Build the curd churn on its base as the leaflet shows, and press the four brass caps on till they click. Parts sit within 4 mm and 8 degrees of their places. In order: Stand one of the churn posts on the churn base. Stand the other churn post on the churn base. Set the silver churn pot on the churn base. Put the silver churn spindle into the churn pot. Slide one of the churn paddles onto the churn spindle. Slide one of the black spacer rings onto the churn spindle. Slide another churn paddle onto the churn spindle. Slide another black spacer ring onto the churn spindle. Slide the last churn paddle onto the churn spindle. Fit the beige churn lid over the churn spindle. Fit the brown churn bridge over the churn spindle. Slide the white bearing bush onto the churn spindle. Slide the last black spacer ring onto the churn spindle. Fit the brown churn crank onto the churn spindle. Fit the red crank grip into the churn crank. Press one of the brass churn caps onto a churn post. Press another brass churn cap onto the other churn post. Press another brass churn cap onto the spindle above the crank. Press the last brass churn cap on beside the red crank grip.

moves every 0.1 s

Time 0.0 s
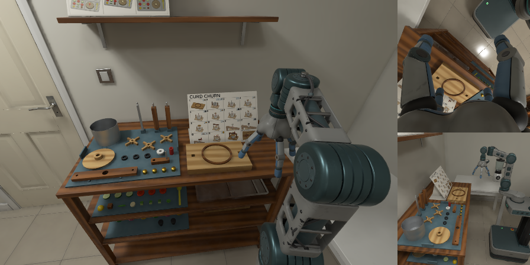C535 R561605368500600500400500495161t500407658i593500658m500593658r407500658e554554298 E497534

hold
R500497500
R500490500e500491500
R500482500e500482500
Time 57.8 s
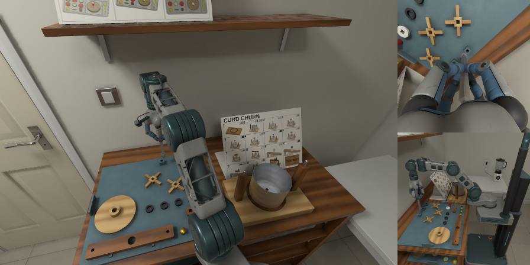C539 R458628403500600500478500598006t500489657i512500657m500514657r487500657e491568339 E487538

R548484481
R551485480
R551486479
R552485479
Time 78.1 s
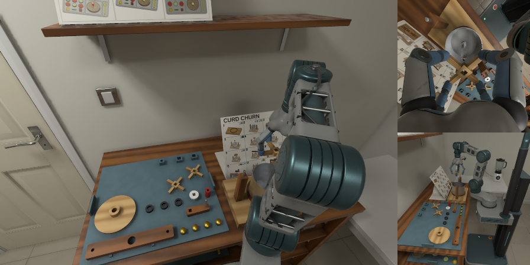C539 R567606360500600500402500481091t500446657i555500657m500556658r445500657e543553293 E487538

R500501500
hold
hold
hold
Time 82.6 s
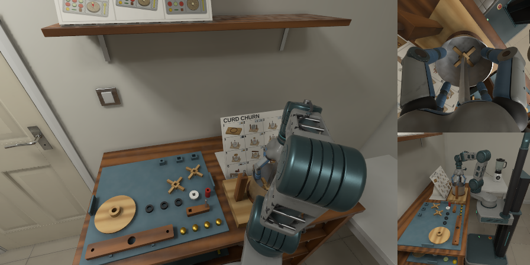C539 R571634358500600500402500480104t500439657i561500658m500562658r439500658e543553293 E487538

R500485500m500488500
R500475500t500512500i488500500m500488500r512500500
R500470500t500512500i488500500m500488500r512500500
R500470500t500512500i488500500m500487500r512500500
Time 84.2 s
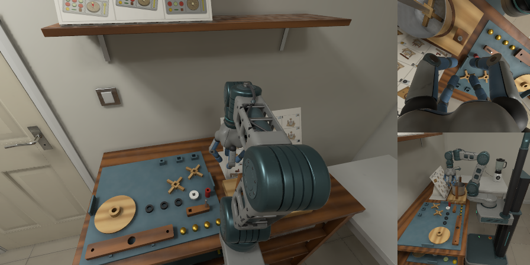C539 R524622362501600500400500506044t500468657i531500657m500531657r469500657e530554290 E487538

R449521486500515501500
R449521487500515501500
R449521488500516500500
R449522488500516500500
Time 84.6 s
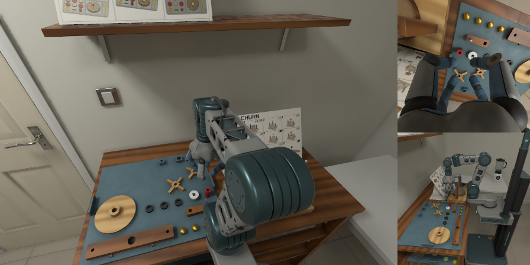C539 R503631356501600500404501529045t500468657i531500657m500532657r469500657e523555288 E487538

R449523488500515501500
R450523488500514501500
R450523488500513501500
R450522487500511501500
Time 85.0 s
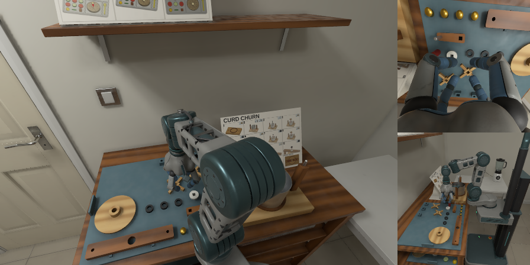C539 R481641351501600500412501548045t500468657i531500657m500532657r469500657e515553291 E487538

R450522487500509501500
R449522487500506501500
R449522488500504501500
R454522489
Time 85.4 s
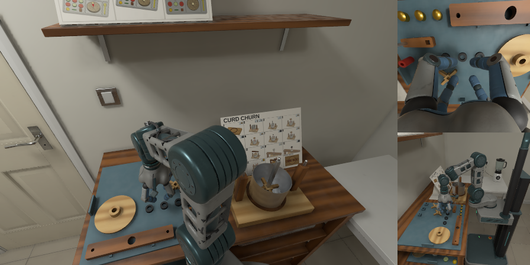C539 R460650345501600499417501555045t500468657i531500657m500532657r469500657e503552296 E487538

R460522490
R472522494
R483522497
R493517499
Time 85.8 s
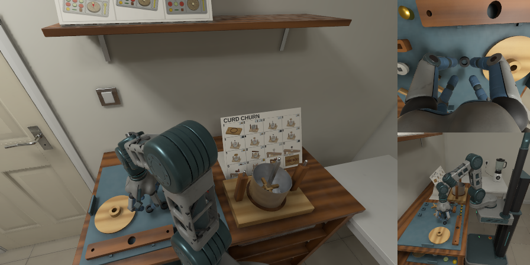C539 R449660343501600499417501555045t500468657i531500657m500532657r469500657e492553301 E487538

R498511500
R500506500
R501504501
R501503500
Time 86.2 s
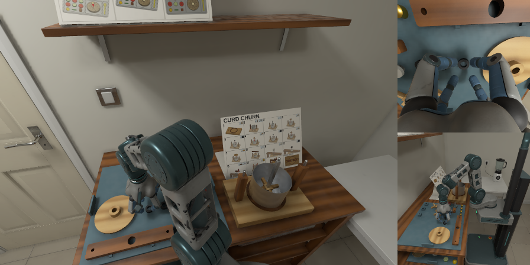C539 R449662343500600500417500555045t500468657i531500657m500532657r469500657e490554303 E487538

R501502500
hold
hold
R500506500500501500500
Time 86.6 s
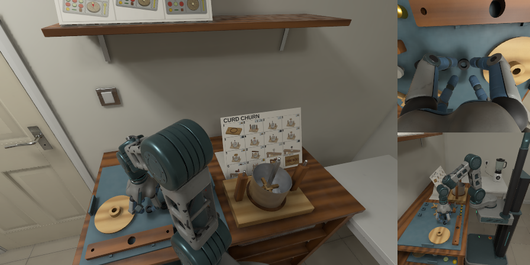C539 R449663343500600500417500555045t500468657i531500657m500532657r469500657e490554303 E487538

R500512500
R500515500
R501515500
R501512499
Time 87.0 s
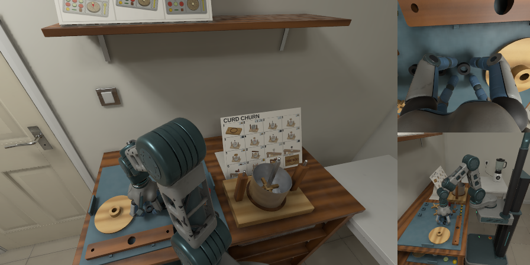C539 R449669343501600500417501556045t500468657i531500657m500532657r469500657e487555306 E487538

R500509499
R500505500
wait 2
R500502500r499500501
Ri501500501
Rm500501501
hold
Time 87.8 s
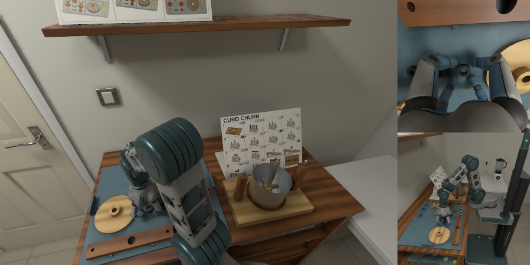C539 R449670343500600500417500556045t500468657i531500657m500532657r469500657e486555306 E487538

Rr498500501
hold
R500502500t500505500i496500500m500495500r504500500
Ri495500500r505500500
R500502500500500500500t500505500
Rt500505500i495500500m500494500r506500500
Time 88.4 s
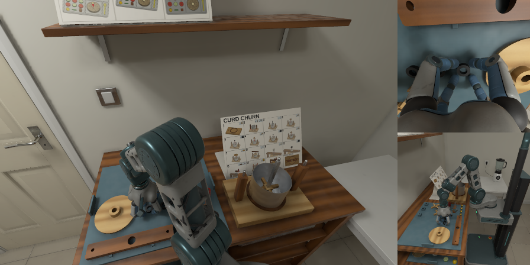C539 R449670343500600500417500556038t500473657i528500658m500530658r472500658e487555306 E487538

Rt500505500i495500500m500494500r506500500
Rt500505500i494500499m500494499
Rt500505500i494500499m500493499r506500499
Rt500502500i494500499m500493499r506500499
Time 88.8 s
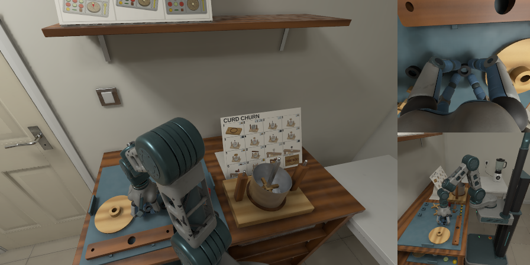C539 R449670343499600500417499556029t500478658i525500658m500526658r477500658e487555306 E487538

Rt500499500i499500500m500499500r503500500
Rt500504498i495500498m500494497r505500498
R502501500t500507497i492500496m500490495r508500496
R502495500m500490496
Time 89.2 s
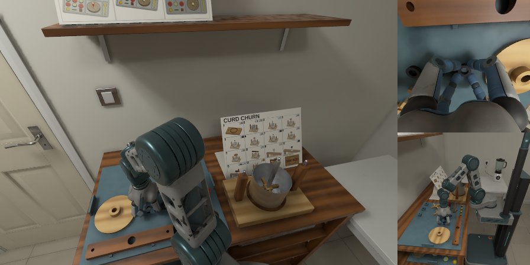C539 R449670342500600500417500556027t500479657i524500657m500524658r478500658e487555306 E487538

R502487500t500505498
R505479500
R511475501
R524473504
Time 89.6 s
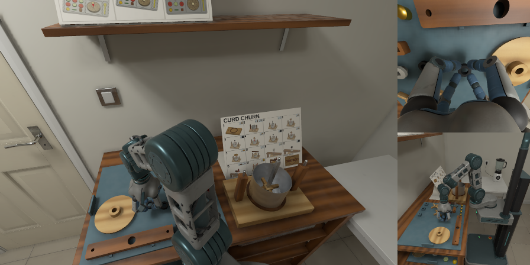C539 R452661343500600500417500556026t500479657i524500657m500524658r478500657e492554302 E487538

R536472505e531495480
R544472506e533497478
R547473506e533500478
R549474507
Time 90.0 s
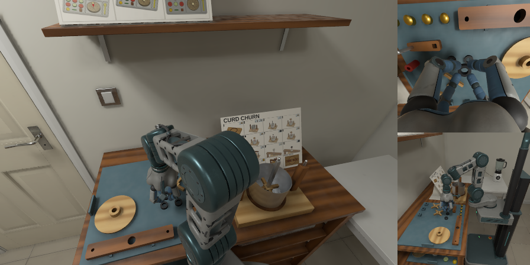C539 R471649345499600500417499556026t500479657i524500657m500524658r478500657e506552293 E487538

R549473507
R548473506
R547473506
R548472507
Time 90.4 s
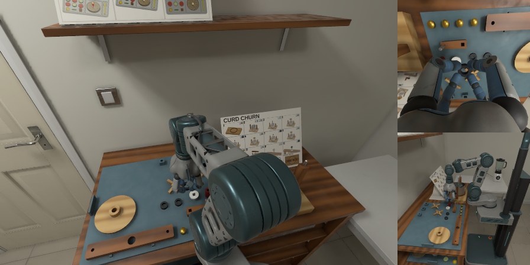C539 R491637348499600500417499556026t500479657i524500657m500524658r478500657e518555284 E487538

R548472507
R548472506
R548472507
R548473507
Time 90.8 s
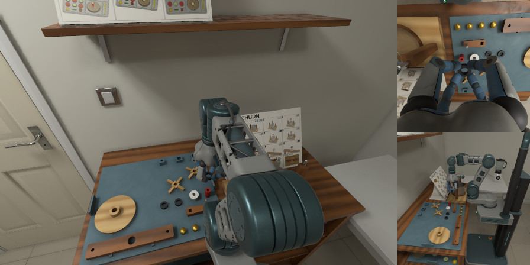C539 R511625351499600500417499556026t500479657i524500657m500524658r478500657e523557279 E487538

R549474507
R549475507
R550476508
R550477508
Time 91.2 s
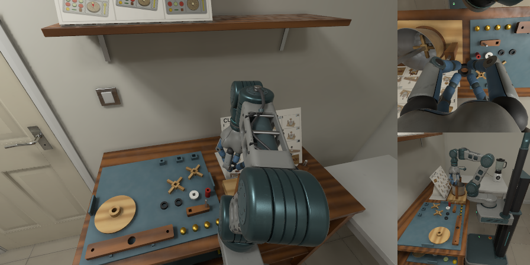C539 R532615354500600500417500556026t500479657i524500657m500524658r478500657e526557281 E487538

R550478507e518495513
R550478507
R551478507
R548480506
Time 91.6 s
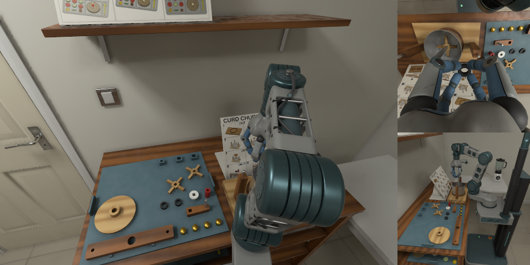C539 R553606357499600500417500556026t500479657i524500657m500524658r478500657e534555287 E487538

R545483506
R539489506
R531495507
R520503508
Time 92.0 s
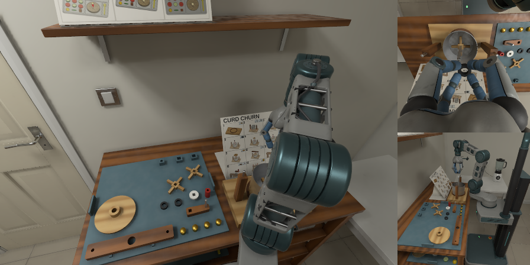C539 R568602359499600500417500556026t500479657i524500657m500524658r478500657e540553294 E487538

R511508508
R504510506
R500508504
R499505502
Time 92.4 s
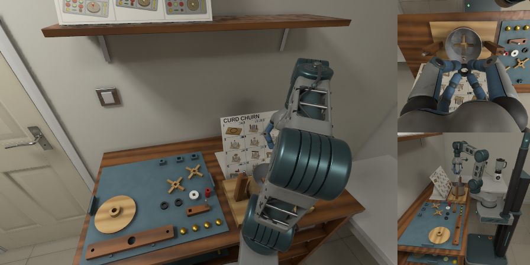C539 R570606362500600500417500556026t500479657i524500657m500524658r478500657e541553297 E487538

R499504501
R500503501
R500502501
R500501501
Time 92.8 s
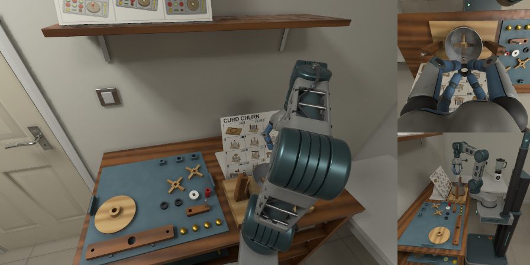C539 R570607362500600500417500556026t500479657i524500657m500524658r478500657e541553297 E487538

hold
hold
R501500497
R501501494
R502501492
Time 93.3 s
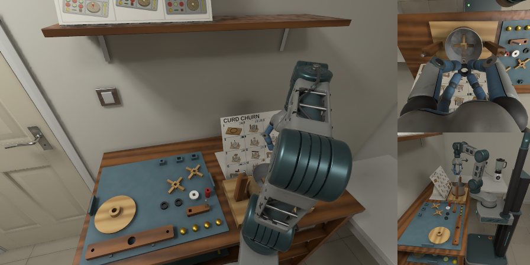C539 R570607361500600500417500556026t500479657i524500657m500524658r478500657e541553296 E487538

R503502492
R503502492
R502502493
R501503496
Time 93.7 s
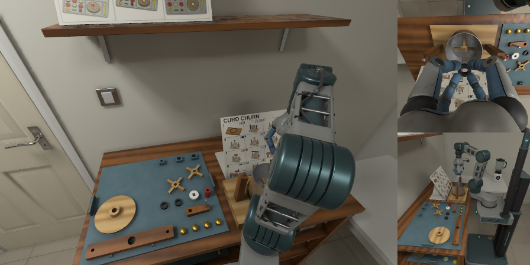C539 R571608358500600500417500556026t500479657i524500657m500524658r478500657e540553293 E487538

R501505499
R500506500
R500506500
R500506500
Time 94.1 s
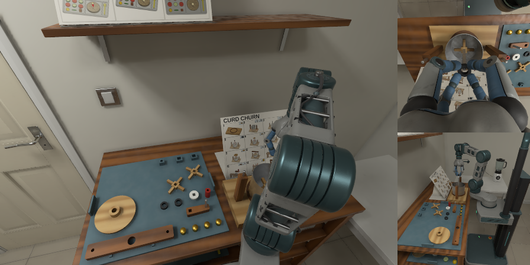C539 R571610357500600500417500556026t500479657i524500657m500524658r478500657e540554293 E487538

R500507500
R500507500
R500507500
R500507500
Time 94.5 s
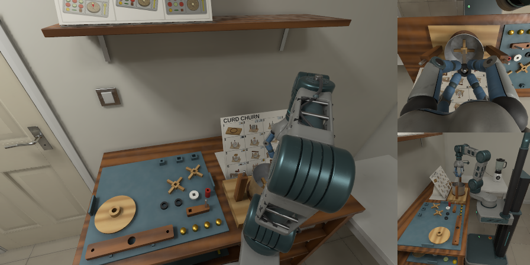C539 R571613357500600500417500556026t500479657i524500657m500524658r478500657e540554293 E487538

R500507500
R500504500
hold
hold
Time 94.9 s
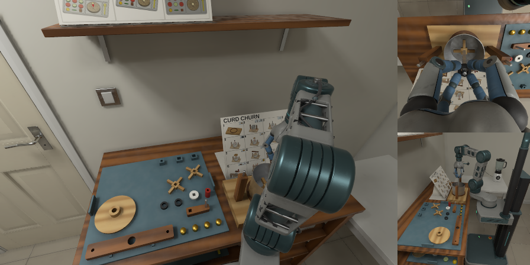C539 R571615357500600500417500556026t500479657i524500657m500524658r478500657e540554293 E487538

R500509500
R500519501
R500528501
R499533500
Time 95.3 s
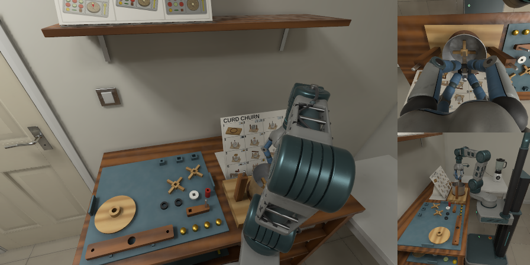C539 R571622358500600500417500556026t500479657i524500657m500524658r478500657e540554293 E487538

R499531500
R500525500
R500517500
R500510500
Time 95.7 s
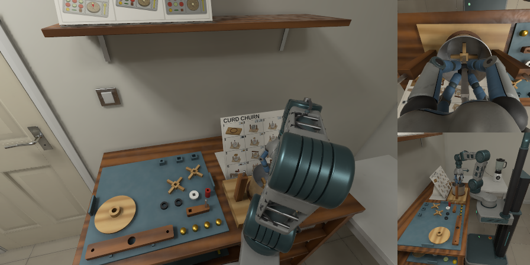C539 R571633358500600500417500556026t500479657i524500657m500524658r478500657e541553294 E487538

R500505500
hold
hold
hold
Rt500503499i497499499m500496498r504499498
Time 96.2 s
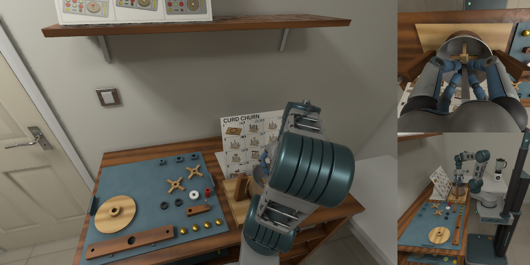C539 R571635358500600500417500556026t500479657i524500657m500524658r478500657e541553294 E487538

Rt500501500i501500500m500501500r501500500
Rt500498500i502500500m500502500r498500500
Rt500496500i504500500m500504500r496500500
Rt500491500i507500500m500507500r491500500
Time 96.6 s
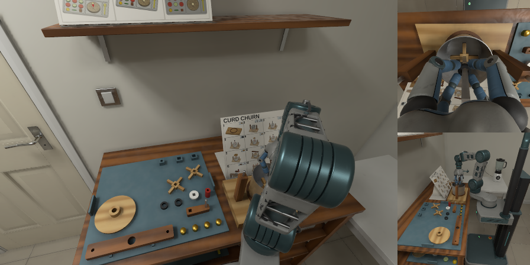C539 R571635358500600500417500556031t500477657i526500657m500527658r476500658e541553294 E487538

Ri505500500m500504500r493500500
Ri502500500
hold
hold
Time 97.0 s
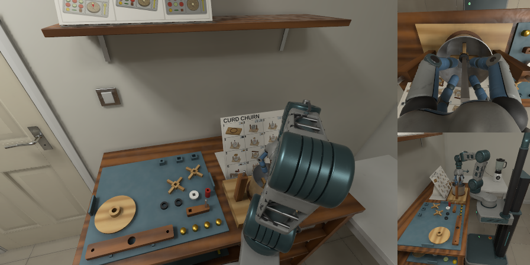C539 R571635358500600500417500556043t500469658i531500658m500531658r469500658e541553294 E487538

hold
R500493500t500489500i511500500m500511500r488500500
R500484500t500477500i523500500m500523500r477500500
R500475500t500469500i532500500m500531500r468500500
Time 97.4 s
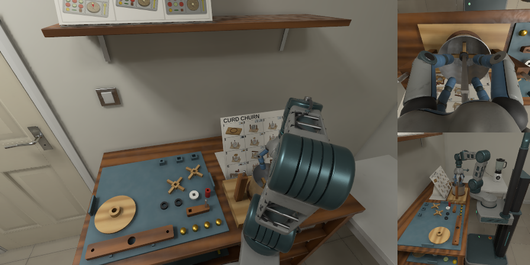C539 R571630358500600500417500556074t500453658i545500658m500546658r454500658e541553294 E487538

R500470499
R500470500
R499473500r495500499
R495478500
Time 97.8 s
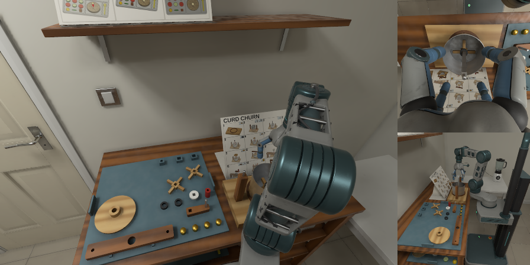C539 R571618357500600500417500556109t500436658i564500658m500564658r436500658e540554292 E487538

R488483499
R474489499
R461495501
R451502505e483503495
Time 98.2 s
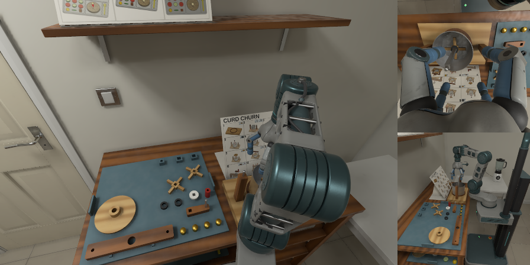C539 R558614358500600500417500556109t500436658i564500658m500564658r436500657e537554289 E487538

R447507510500499500500
R448511517
R451513522
R452517523500499501500
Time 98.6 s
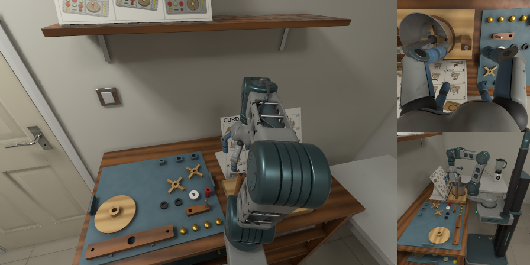C539 R536619365501600500417501555109t500436658i564500658m500564658r436500657e531554292 E487538

R451520520
R450523514
R450525510500499501500
R450527505
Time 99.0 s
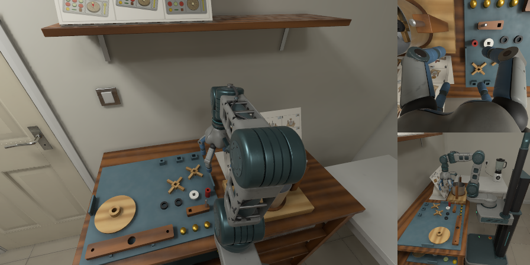C539 R515629370500600499416501554109t500436658i564500658m500564658r436500657e526553300 E487538

R450527503501499501500
R451528500501499500500
R451528500
R451528500501499501500
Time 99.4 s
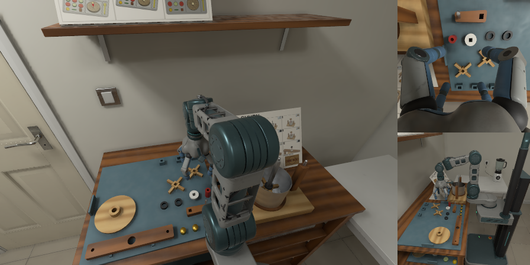C539 R494641371501600499416501554109t500436658i564500658m500564658r436500657e518552306 E487538

R451528499
R454527499
R460527500
R472527500
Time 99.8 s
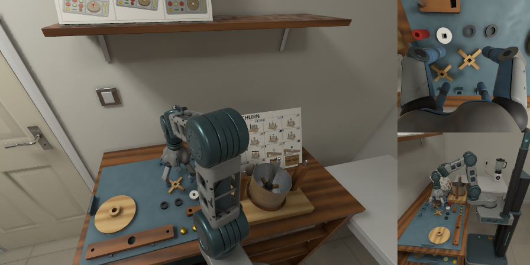C539 R476652370501600500415501553109t500436658i564500658m500564658r436500657e508553313 E487538

R483525500
R493518500
R498511500
R500507500
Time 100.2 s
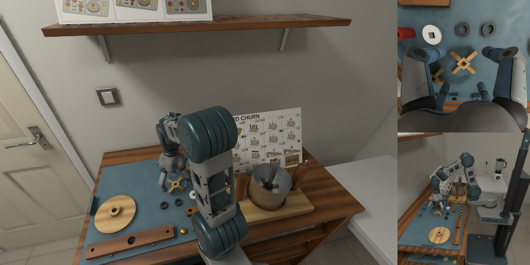C539 R473659370500600500415500553109t500436658i564500658m500564658r436500657e503555317 E487538

R501504501
R501503501
hold
R500501500
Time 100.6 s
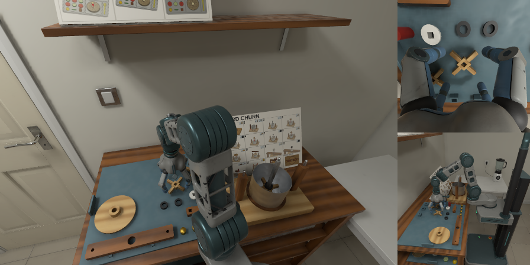C539 R473661370500600500415500553109t500436658i564500658m500564658r436500657e503555318 E487538

hold
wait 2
R500506500
R500513500500499500500
R500517500
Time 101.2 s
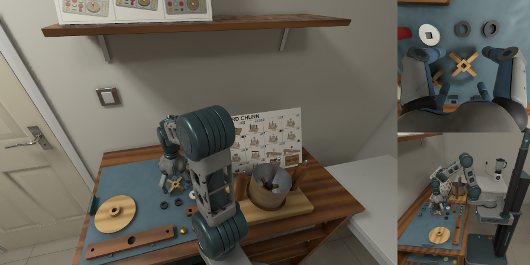C539 R473663370500600500415500553109t500436658i564500658m500564658r436500657e502556320 E487538

R500517500
R500514499
R500510500
R500505500
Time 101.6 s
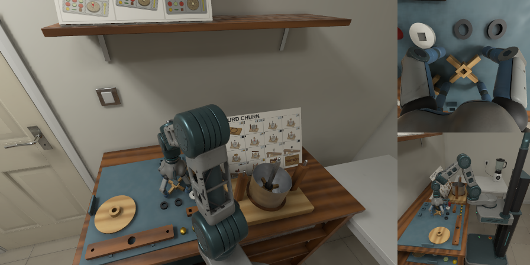C539 R473669370500600500415500552109t500436658i564500658m500564658r436500657e500557323 E487538

hold
hold
Rt500504500i495500500m500496499r505500500
hold
Rt500504500m500496500r505500500
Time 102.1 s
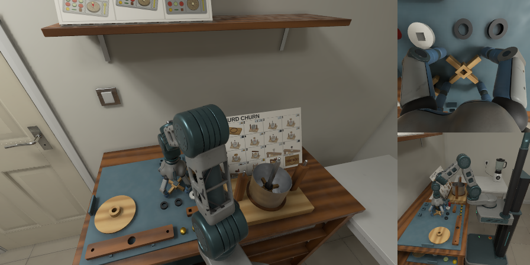C539 R473670370500600500415500552104t500439658i561500658m500561657r439500657e500557323 E487538

Rt500505500i495500500m500495500r505500500
Rt500505500i495500500m500495500r505500500
Rt500505500i495500500m500495500r505500500
Rt500505500i495500500m500495500r505500500
Rt500501500i499500500m500498500r502500500
Rt500505499i491500499m500491499r509500499
Rt500510498i484500497m500483498r516500498
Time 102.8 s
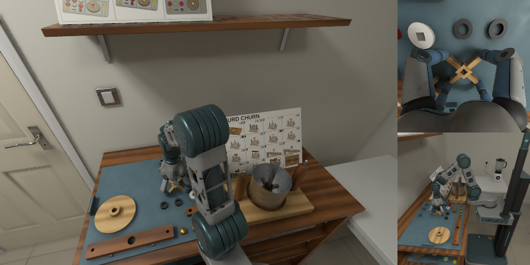C539 R473670370500600500415500552093t500444658i556500658m500556657r444500657e500557323 E487538

R500499500t500513498i479500497m500479497r521500497
R500492500i480500497
R501484500
R506476499
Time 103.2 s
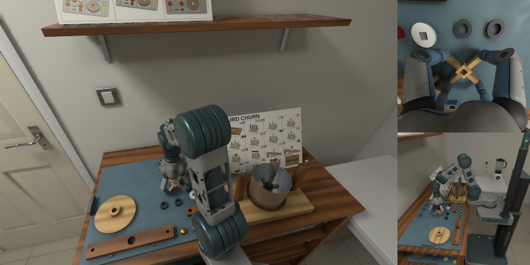C539 R473666370500600500415500552091t500445657i555500657m500555658r445500657e501556321 E487538

R513471499500499500500
R525468497499498500500
R536466496499497500500
R543466495500495500500
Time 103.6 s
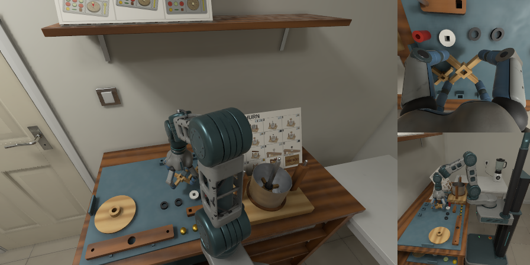C539 R483653369500600500413499550091t500445657i555500657m500555658r445500657e511553312 E487538

R545467495500492499500
R545467495499488499500
R545466495499486499500
R545465495499485499500
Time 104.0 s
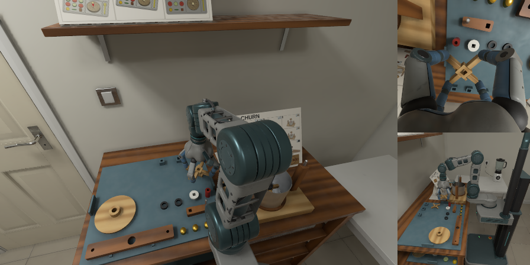C539 R502639367500600501407499536091t500445657i555500657m500555658r445500657e523552301 E487538

R545465495499484499500e518502481
R545466495499483500500
R545466495499483500500
R547468495500483499500
